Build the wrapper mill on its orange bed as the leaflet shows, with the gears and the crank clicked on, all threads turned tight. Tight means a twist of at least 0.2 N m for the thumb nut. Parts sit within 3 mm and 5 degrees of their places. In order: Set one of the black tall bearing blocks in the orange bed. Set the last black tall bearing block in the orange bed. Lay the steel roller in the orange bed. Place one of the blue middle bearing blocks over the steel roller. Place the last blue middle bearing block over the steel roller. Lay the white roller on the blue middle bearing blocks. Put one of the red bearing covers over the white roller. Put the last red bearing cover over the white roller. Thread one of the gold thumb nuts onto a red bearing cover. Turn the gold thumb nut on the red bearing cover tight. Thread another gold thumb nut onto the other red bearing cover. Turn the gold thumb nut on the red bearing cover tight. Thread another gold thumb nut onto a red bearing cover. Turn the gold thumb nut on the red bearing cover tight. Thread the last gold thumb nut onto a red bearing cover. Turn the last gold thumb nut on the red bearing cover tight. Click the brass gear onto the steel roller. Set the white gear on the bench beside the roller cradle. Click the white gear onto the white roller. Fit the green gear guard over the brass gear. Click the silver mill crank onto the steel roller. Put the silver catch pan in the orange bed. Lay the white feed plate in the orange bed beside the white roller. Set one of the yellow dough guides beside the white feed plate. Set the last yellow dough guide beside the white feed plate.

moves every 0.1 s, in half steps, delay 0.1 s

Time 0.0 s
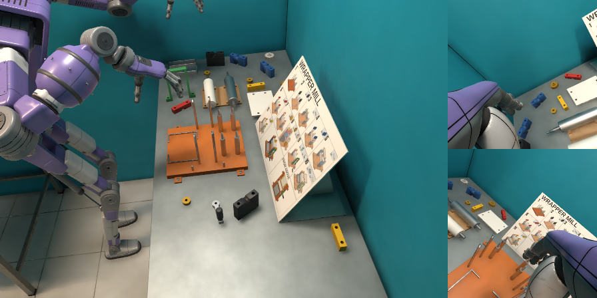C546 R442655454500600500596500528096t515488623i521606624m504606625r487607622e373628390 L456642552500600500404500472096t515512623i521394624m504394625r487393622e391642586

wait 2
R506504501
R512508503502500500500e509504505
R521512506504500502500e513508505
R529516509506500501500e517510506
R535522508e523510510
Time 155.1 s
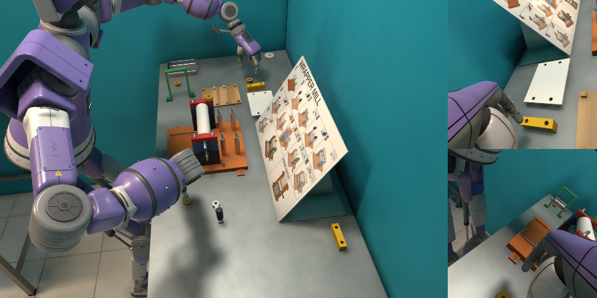C546 R456705408500600500474500597035t515512625i515582625m506544574r490540566e418631335 L511704555500600500423500564036t515488625i515418626m506457574r490460566e427626571

hold
hold
L500500500502500498500
hold
L498500500500500500500
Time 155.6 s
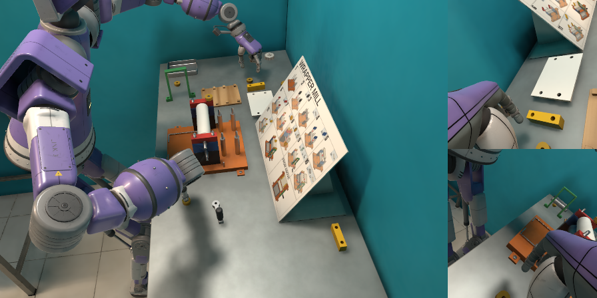C546 R456705408500600500474500597035t515512625i515582625m506544574r490540566e418631335 L512705557501600500419500558036t515488625i515418626m506457574r490460566e427626571

R500504500t500506500i500496501 L500500498
R500520500t500507500i500495501
R500536498i500495500
R500544498498500500500t500504500i500495500
R500544498t500504500i500495500
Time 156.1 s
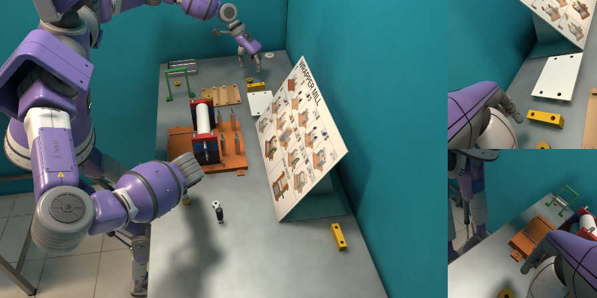C546 R456709408500600500474500597027t515518625i515577626m506544574r490540566e419633336 L512705557500600500419500558036t515488625i515418626m506457574r490460566e427626571

R500540500i500495500
R500534498t500504500i500494500
R498522500t500504500i500494500
R500514500t500505500i500494500
Rt500505500i500494500
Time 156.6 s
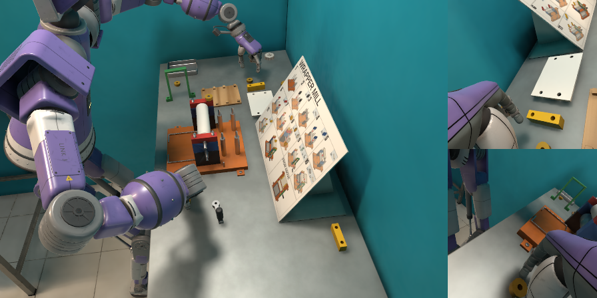C546 R455718408500600499474501597018t516524625i515569626m506544574r490540566e420638338 L512705557500600500419500558036t515488625i515418626m506457574r490460566e427626571

R500502500t499505500i500494500
Rt499505500i500494500
Rt500505498i501494498
Rt501511497i502488496m500500497r500500497
Rt502518494i503483493
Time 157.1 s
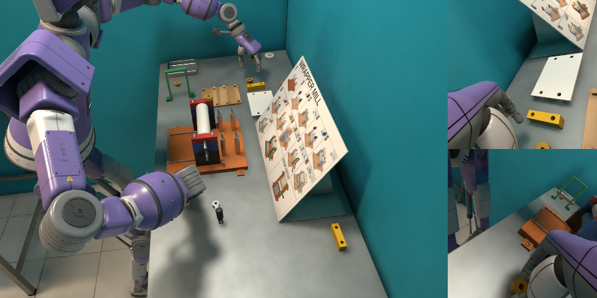C546 R455719408500600499474501597011t515528625i515563626m506544574r490540566e420638338 L512705557500600500419500558036t515488625i515418626m506457574r490460566e427626571

Ri502484494m500500497r500500497
Rt501518495i502484495m500500497r500500497
Rt501518495m500500497r500500497
Rm500500497r500500497
R500494500
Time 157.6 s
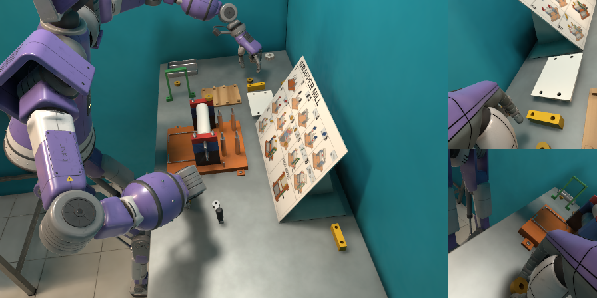C546 R455719408500600499474501597009t516529624i515563625m506544569r490540561e420638338 L512705557500600500419500558036t515488625i515418626m506457574r490460566e427626571

R500476500500498500500t501517495i503482494m500500497r500501497
R502456502502494496500
R502440504505484488500
R502430506507470478500m500500497r500501498
R504428508508460470500
